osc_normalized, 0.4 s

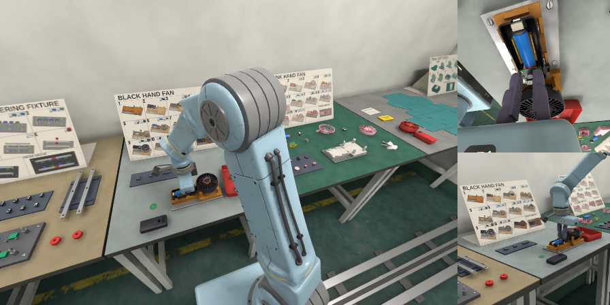R 459 172 62, 1 0 -100, 100 -1 1, 16. Base. Camera 20 158 584, 71 -24 -66, -32 -95 0

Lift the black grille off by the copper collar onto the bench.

[0.040, -0.163, 0.182, 0.003, 0.011, 0.000, 0.02, 0.000, 0.000, 0.000]
